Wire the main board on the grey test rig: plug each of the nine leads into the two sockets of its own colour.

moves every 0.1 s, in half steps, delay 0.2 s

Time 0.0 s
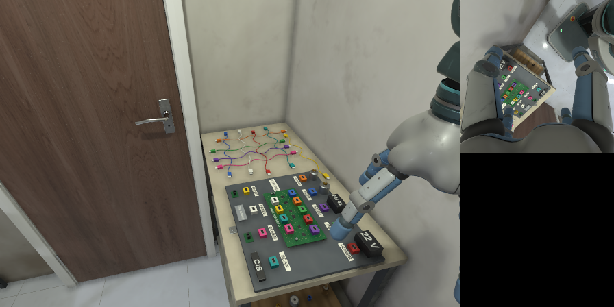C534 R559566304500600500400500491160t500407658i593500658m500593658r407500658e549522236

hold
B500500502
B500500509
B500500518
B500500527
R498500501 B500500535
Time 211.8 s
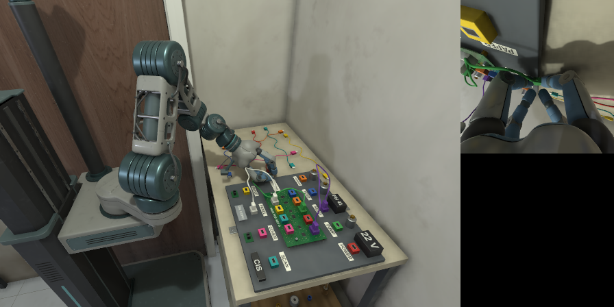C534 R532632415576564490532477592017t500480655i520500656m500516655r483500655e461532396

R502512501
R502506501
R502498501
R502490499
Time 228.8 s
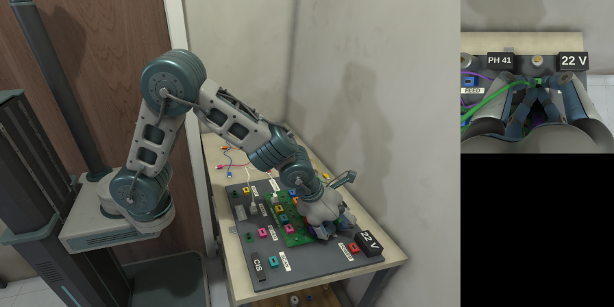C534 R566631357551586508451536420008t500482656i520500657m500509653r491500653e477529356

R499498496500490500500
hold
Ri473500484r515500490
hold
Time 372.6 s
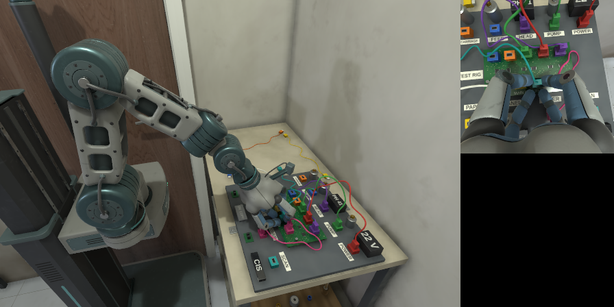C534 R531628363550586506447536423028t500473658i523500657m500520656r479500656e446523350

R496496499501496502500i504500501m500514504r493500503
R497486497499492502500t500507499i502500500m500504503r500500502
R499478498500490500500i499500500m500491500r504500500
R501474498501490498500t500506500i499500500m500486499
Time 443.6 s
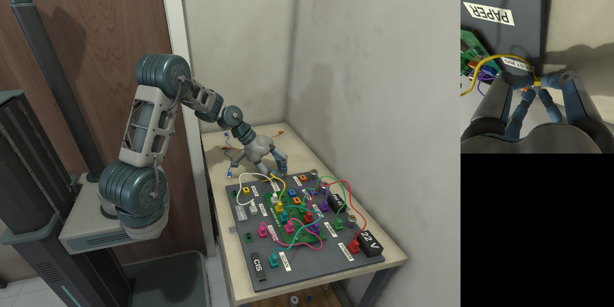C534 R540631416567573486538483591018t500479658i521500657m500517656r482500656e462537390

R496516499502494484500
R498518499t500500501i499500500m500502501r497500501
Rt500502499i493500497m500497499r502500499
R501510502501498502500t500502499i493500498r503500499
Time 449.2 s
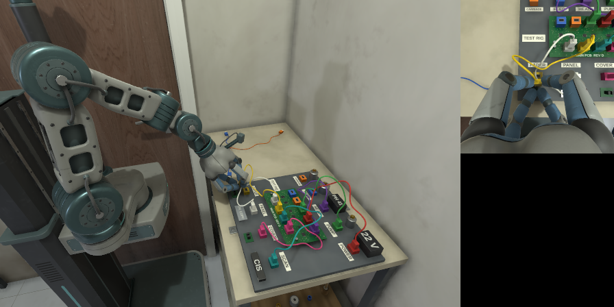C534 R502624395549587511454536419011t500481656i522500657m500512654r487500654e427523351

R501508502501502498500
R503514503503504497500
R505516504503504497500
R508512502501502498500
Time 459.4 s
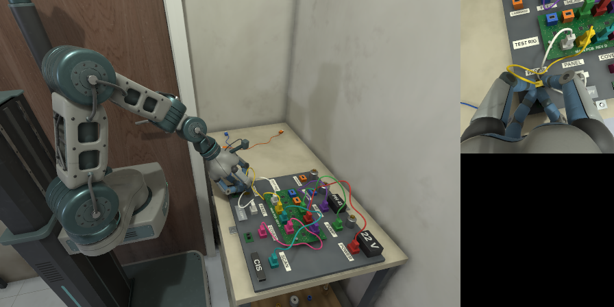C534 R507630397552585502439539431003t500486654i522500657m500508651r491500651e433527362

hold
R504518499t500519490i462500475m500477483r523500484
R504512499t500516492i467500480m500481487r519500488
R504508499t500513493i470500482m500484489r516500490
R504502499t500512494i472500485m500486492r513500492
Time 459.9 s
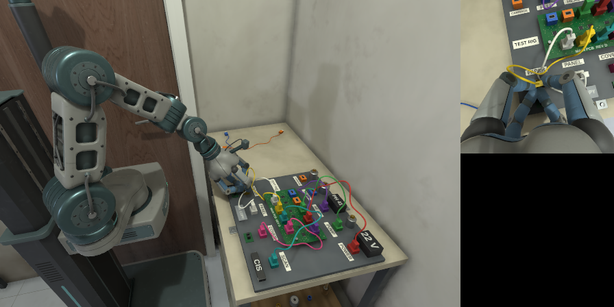C534 R507630397552585502439539431003t500486654i522500657m500508652r491500651e433527362

R504496499499498502500t500511495i474500486m500488493r512500493
R504488499500494500500t500510496i476500487m500489494r511500494
R503474497501486498500t500509496m500490494r510500494
R504460495501476498500i477500488
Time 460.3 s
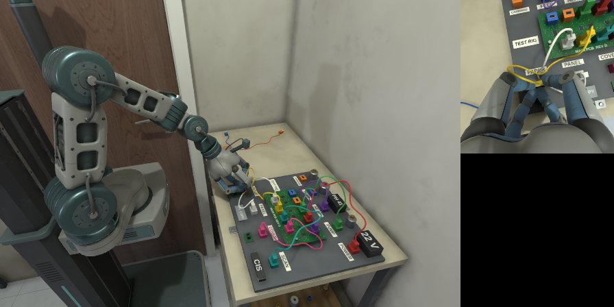C534 R507630397550586503440537429004t500485655i523500658m500509652r490500653e432527361

R502452494501470498500m500491494r510500494
R502460494500468500500t500508496i479500490m500492496r508500496
R501468496500472500500t500509495i477500488m500491494r510500494
R501478496500480500500i477500489m500491495
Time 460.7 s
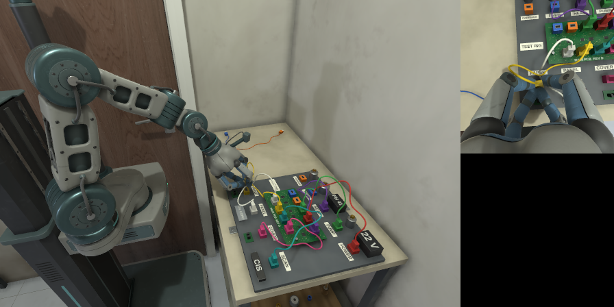C534 R507622396550586511453538420005t500485655i523500658m500509652r490500653e427524353

R501488498500488500500t500507497i480500491m500493497r507500496
Rt500503499i487500494m500499500r501500499
Rt500501500i488500495m500501501r499500501
Rt500502499
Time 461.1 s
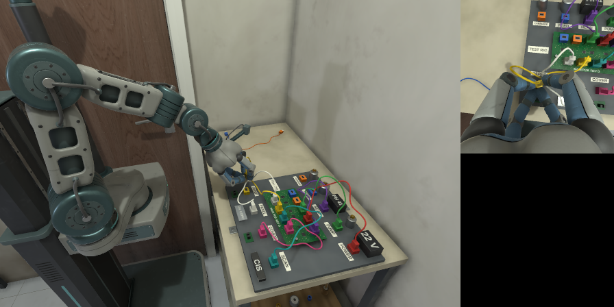C534 R507618396548586518464538415006t500484655i523500658m500509653r489500653e425523350

Rt500503499r501500500
Ri489500495
hold
hold
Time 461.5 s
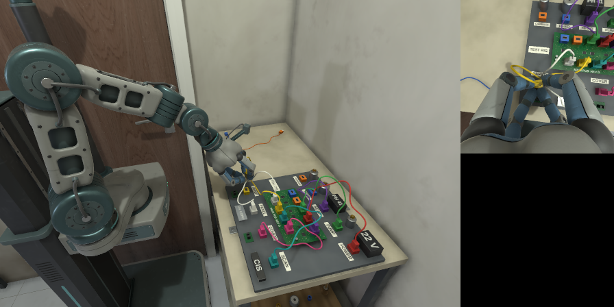C534 R507618396548586518464538415009t500483656i523500658m500511654r487500654e425523350

R509482507481476501500
R517462515462452502500
R523454521454440502500t500505498i488500495m500498499r503500499
R524458519456438500500t500507497i486499494m500496498r505500498
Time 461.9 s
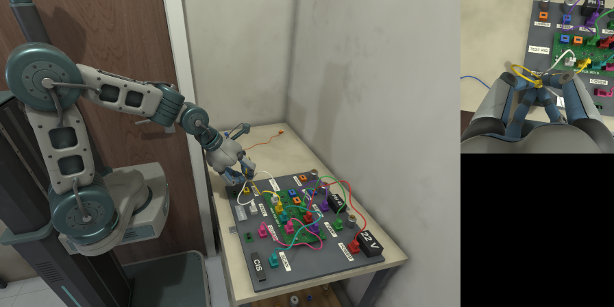C534 R508615396546587515474530408009t500483656i523500658m500511654r487500654e427523351

R524472519461436498500t500508496i484499493m500494497r506500497
R526486520464432496500t500509496i482499492m500493496r508500496
R528496520466430495500t500509495i480499490m500492494r509500494
R529500523466432495500t500510495i478499489m500490494r511500494
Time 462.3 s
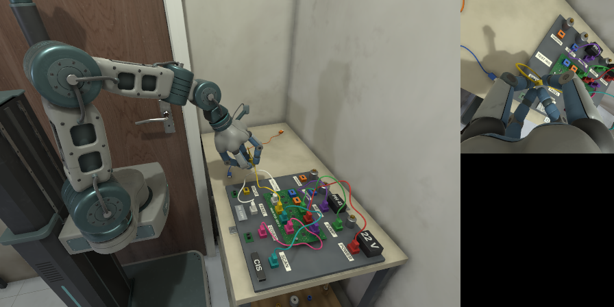C534 R514608401542590508525497403006t500484656i523500658m500510654r489500654e435523353

R531500523469432493500i478499489r510500494
R530500525469430493500i478499489
R530500525469430493500i478499489
R528500526467430493500
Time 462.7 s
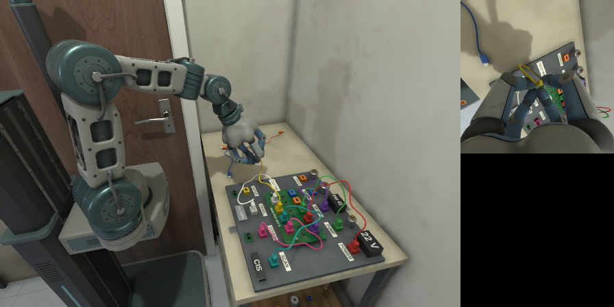C534 R520608406541591508568475431005t500485655i523500658m500509653r489500653e441524357

R529500529469432493500
R529500531469432493500
R527502530469430493500
R527506530469430491500
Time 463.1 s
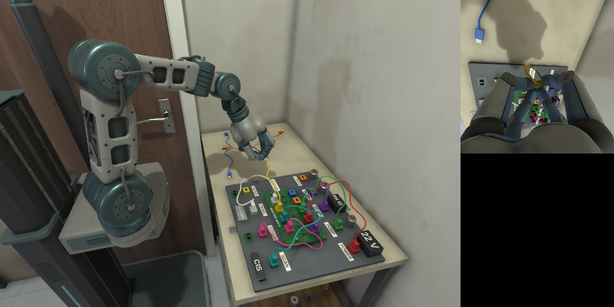C534 R526608412542591508590461479005t500485655i523500658m500509653r489500653e448525362

R525516530474430489500
R526528528479428486500
R522538525483428481500
R521544522484428477500
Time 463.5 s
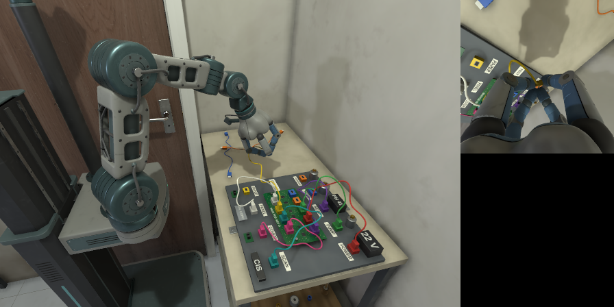C534 R531610418543589512585455527005t500485655i523500658m500509653r489500653e453526366

R521546522484428475500
R518546524484430475500
R516546525483432470500e520520510
R516546523482436468500
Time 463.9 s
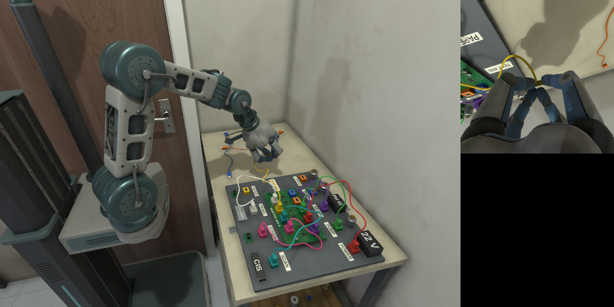C534 R535619424548584525551450570005t500485655i523500658m500509653r489500653e457528368

R512544518485448473500
R507542512491464481500
R503536505497482489500
R500528500499494496500
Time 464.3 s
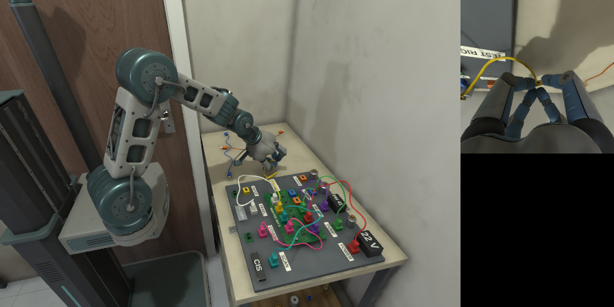C534 R539629429551578536508453588005t500485655i523500658m500509653r489500653e462532371

R500516500t500505498i484499493m500497498r504500498
Rt500502499i489499495m500501500r499500500
Rt500504498i487499494m500499499r501500499
Rt500506497i486499494m500496498r504500498
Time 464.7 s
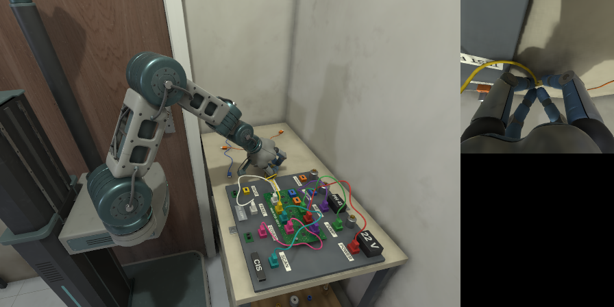C534 R539633429552576539501454589006t500484656i523500658m500509653r489500654e464533372

Rt500509496i485499493m500494497r507500496
Rt500504498i492500497m500497498r503500498
Rt500499500i501500500m500501500r499500500
Rt500497500i502500500m500503500r497500500
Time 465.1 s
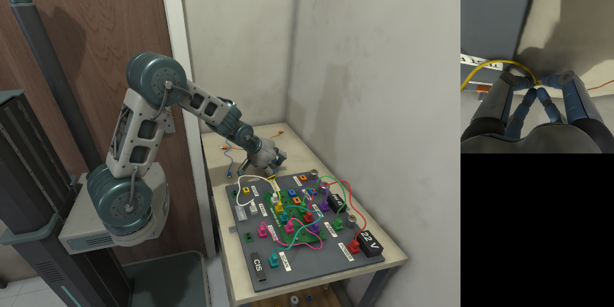C534 R539633429552576539501454589007t500483656i522500658m500509653r489500654e464533372

Rt500496500i505500500m500505501r495500501
Rt500494500i508500500m500510502r491500501
Rt500493500i509500500m500512502r490500502
Rt500493501i510500502m500511503r491500503
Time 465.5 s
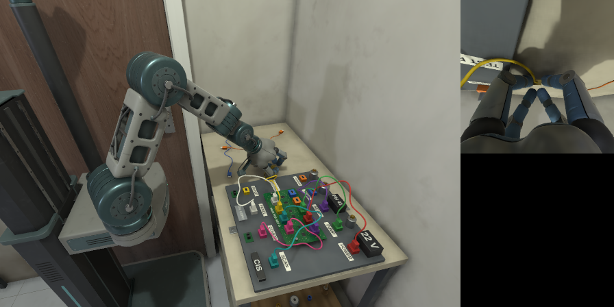C534 R539633429552576539501454589016t500478657i523500657m500513654r485500654e464533372

Rt500493501i510500502m500508502r493500502
R499496498496500507500t500494502
R499480498489500516500t500494502i509500503m500503501
R500464500483500522500t500499500i501500500m500498499r502500499
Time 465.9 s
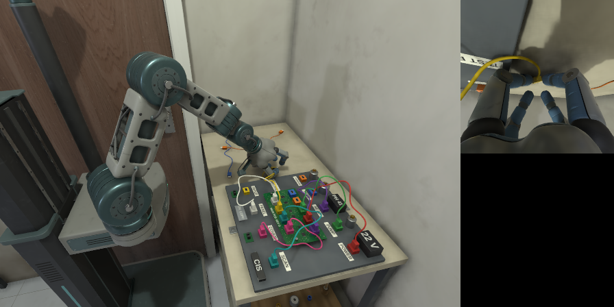C534 R539633429552576539501454589032t500474656i527500656m500525657r475500657e464533372

R501456502483500524500t500508497i488500496m500490496r510500496
R499466502486502519500t500513495i479500492m500483493r517500493
Rt500499500i499500500m500501501r499500501
Rt500501500i498500500m500499500r501500500
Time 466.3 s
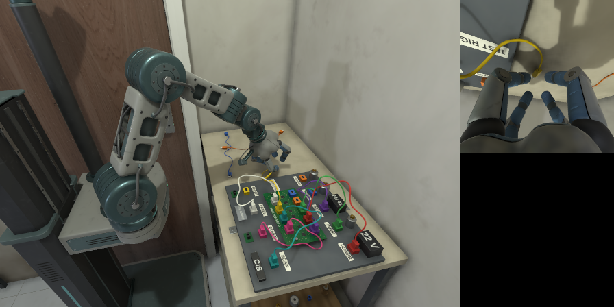C534 R538625429539588529508466594023t500477655i523500654m500518654r481500654e465531372

Rt500494504i508500505m500512505r488500505
Rt500498502
Ri504500502
Rt500499500
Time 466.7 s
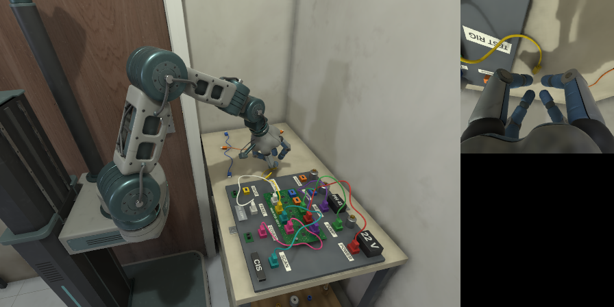C534 R538625429538588528509466594031t500474657i526500657m500524657r476500657e465530372

hold
hold
R503502503489508501500t500505500i495500500m500495500r505500500
R504506507477518502500
R503508513470522502500t500505500m500495500r505500500
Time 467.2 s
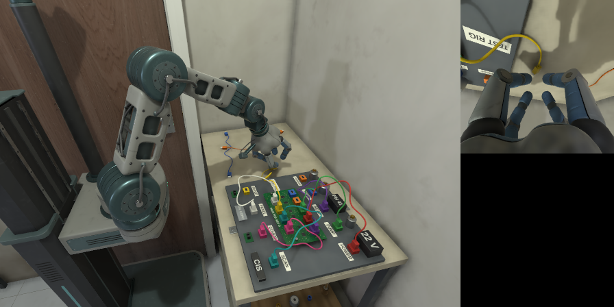C534 R538625428538588527510467594035t500473657i527500657m500527658r473500658e465531373

R501506511471524500500t500502499i497500499m500497499r504500499
R502506509471524498500t500503499i495500498m500495498r506500498
R502508509472524496500t500501500i499500500m500499500r501500500
R504508509470524496500
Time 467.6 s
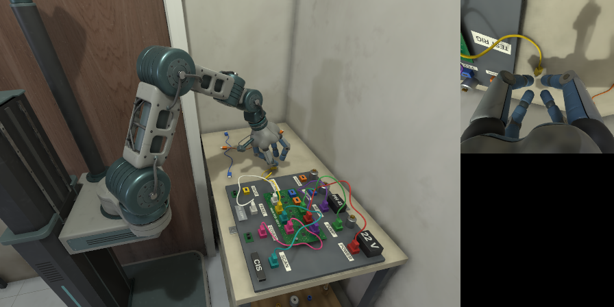C534 R539627430540592500526488596023t500479657i522500657m500521657r479500657e469533386

R502506509470522496500
R502508509471522494500
R502510509473522493500
R502512509477518492500
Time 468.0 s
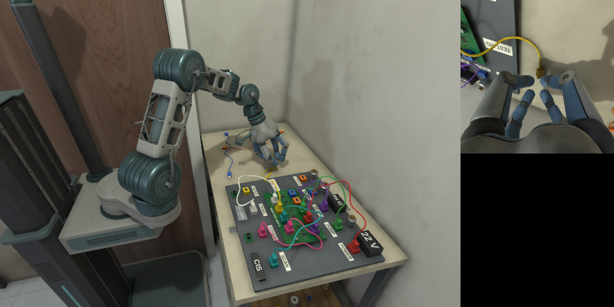C534 R540628431541589479539504592023t500479657i521500657m500521657r480500657e473537402

R500516506483512493500
R499520502490506497500e508530531
R501522498499502498500e504522509
R502516492511500499500e497498474
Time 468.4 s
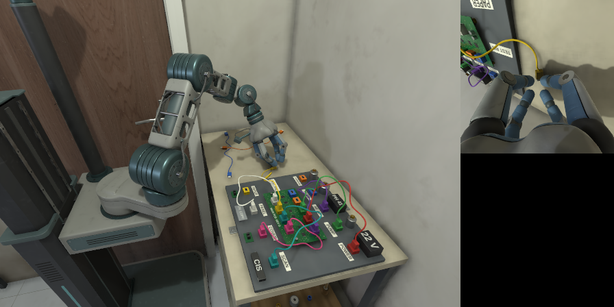C534 R540631432542582462550515585023t500479657i521500657m500521657r479500657e475543414

R501508490523498500500
R501504488529496500500
R501504488529496500500
R501506490531498500500i503500502
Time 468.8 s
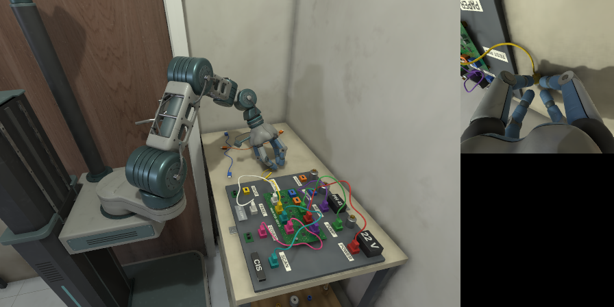C534 R540633430542586472550504587023t500479657i519500656m500521657r479500657e474541405

R501506490531498500500
R499506489531498500500
R499508489529498500500i504500502
R501510490529498500500
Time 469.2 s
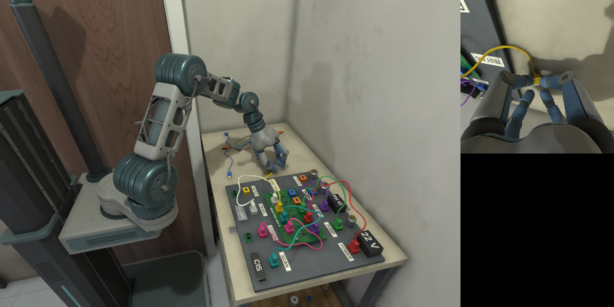C534 R540634429543590489548487587024t500478658i520500657m500521657r479500657e471537392

R500510492529498500500t500499500i508500503m500503500r497500500
R501506496518498501500t500498500
R502504501t500497500i508500502r497500500
R502504501502500501500i508500502
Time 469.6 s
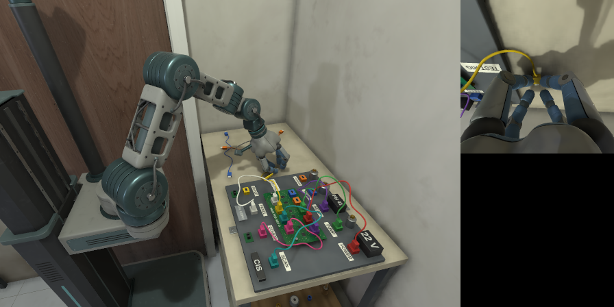C534 R540634427543590508548470582025t500478657i521500657m500522657r478500657e468535382

Rt500497501i508500502
hold
Ri507500502
Rt500499500i499500500m500498499r503500499
